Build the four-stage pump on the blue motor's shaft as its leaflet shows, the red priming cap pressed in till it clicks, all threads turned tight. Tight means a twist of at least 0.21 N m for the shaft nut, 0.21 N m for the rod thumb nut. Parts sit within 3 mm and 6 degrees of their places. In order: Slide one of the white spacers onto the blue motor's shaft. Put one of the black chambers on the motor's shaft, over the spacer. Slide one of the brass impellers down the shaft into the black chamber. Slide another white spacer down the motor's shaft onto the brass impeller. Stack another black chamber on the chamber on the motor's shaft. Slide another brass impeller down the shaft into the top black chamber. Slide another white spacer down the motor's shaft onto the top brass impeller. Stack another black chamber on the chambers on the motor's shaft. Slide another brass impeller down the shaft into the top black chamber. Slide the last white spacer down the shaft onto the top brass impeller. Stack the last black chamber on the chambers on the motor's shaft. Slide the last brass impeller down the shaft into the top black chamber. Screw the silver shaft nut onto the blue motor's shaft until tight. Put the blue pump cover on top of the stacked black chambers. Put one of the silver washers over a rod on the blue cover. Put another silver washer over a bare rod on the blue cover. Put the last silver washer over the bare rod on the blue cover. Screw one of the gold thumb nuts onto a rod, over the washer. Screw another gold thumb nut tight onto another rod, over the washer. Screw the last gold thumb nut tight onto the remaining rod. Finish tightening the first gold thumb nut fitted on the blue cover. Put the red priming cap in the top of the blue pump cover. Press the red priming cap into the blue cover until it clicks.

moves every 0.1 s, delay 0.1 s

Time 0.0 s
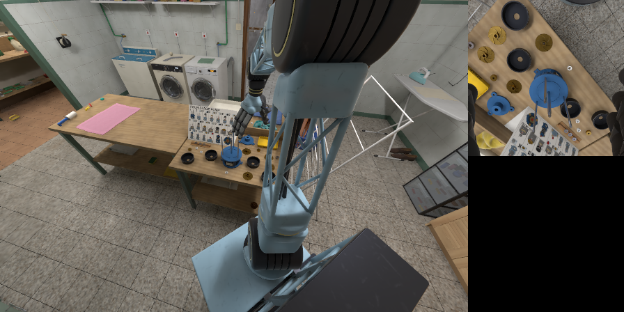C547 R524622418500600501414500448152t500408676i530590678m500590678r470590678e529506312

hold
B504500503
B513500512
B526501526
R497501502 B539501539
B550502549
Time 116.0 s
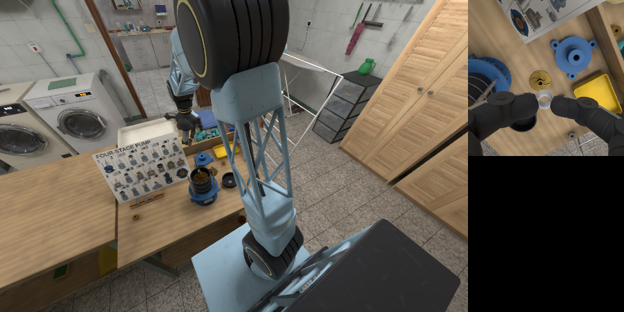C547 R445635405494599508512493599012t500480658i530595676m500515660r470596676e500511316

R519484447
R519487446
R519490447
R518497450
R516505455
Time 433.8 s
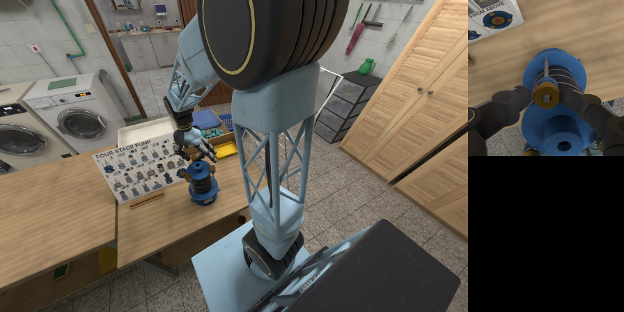C547 R451641380500600500599500516032t500471675i530600675m500527678r470604672e510506305

R501499500499456500500i500513491r500514490
R500500501500456500500t500499500m500501500r500511491
R500500501500456500500i500515487r500507494
R500500500500456500500t500503500i500515488m500496500r500506495
R500500501499456500500t500507500m500493500r500503497
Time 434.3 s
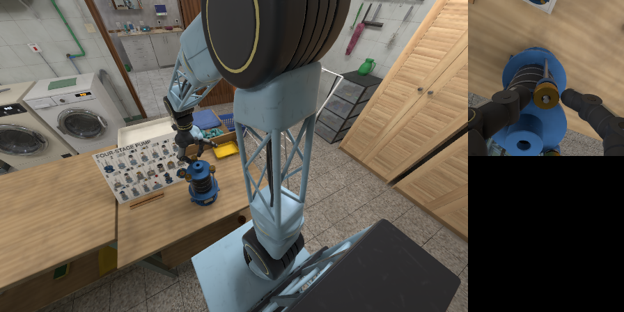C547 R451641381500600500559500581034t500470676i530612668m500528678r470622660e511506306

R500500500500460500500t500510500m500490500
R500500500500476500500t500502500i500503497m500496499
R500500500500494500500t500511496i500498501m500480492r500496504
R500500500500507500500t500521490i500494505m500465482r500493506
R500500500500514500500t500527487i500492506m500458477
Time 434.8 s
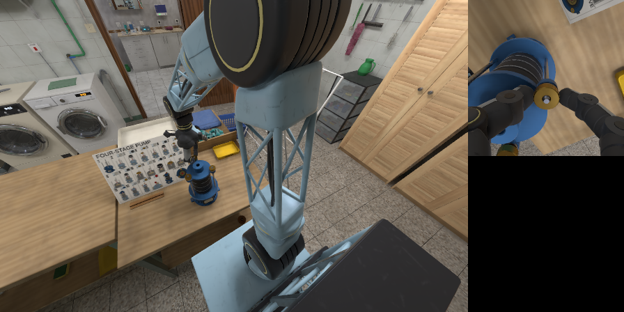C547 R451640381500600500512500599025t500475676i530623658m500523678r470624657e511506307

R500499499500520500500i500492506r500492506
R500499500500526500500t500527488i500492506m500458478r500492506
R500499499500534500500i500492505r500492506
R500499499500539500500i500492505r500492505
R500499499500539500500i500492505r500492505
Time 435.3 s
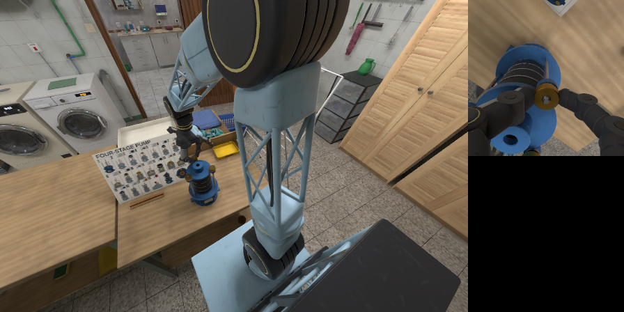C547 R451641381500600500548500588022t500477675i530612667m500522677r470612667e511506306

R501499499500535500500i500492505r500492505
R499499500501533500500i500492505r500492505
R498500502501532500500i500491504
R498499502500532500500
R499499501500532500500i500495502
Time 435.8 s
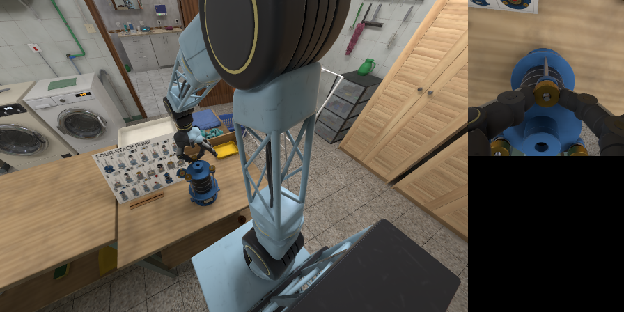C547 R451641380500600500592499540022t500477675i530598675m500522677r470600675e510506305

R499499502500532500500
R499500504501530501500t500520492m500468485
R499500505501521501500t500507498i500501500m500489497
R499499506501510501500t500499500m500501500
R500499506500504500500t500499500
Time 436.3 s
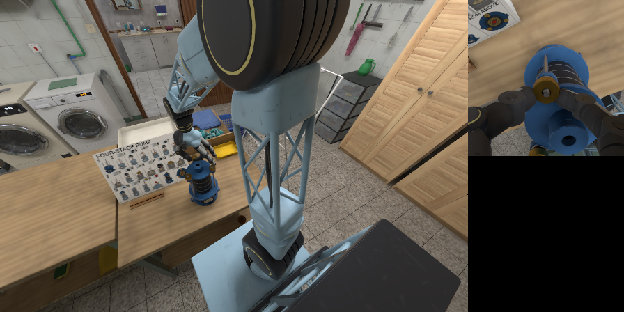C547 R451641379500600500600500498020t500477675i530595676m500520677r470600674e510506305

Rt500499500m500500499
R500500502m500499499
Rt500498500i500501499m500502500r500501499
Rt500497500m500503500
Rt500497499
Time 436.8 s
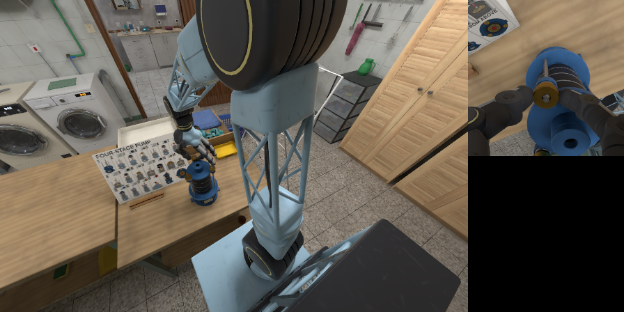C547 R451640380500600500600500494027t500474675i530597675m500525678r470599675e510506305

R500500499500491500500i500504498r500504498
R500500499500474500500t500499500i500514492r500514492
R501500500500461500500t500499501i500516490m500501500r500516490
R501500501500456500500t500499501i500516490r500516488
R501500500500456500500i500511492r500511491
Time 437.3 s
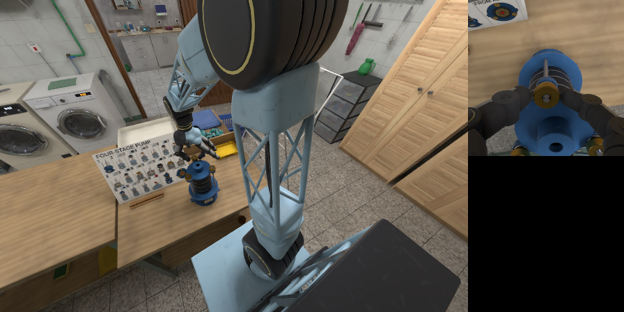C547 R451640380500600500595500531033t500471675i530610667m500527678r470614666e510506305

R500500500499456500500i500508495r500509492
R500500500499456500500i500507495r500509492
R500500501499457501500t500501500i500507495m500499500r500505495
R500500501500457501500t500505500m500496500
R500499500500456500500t500508500m500492500
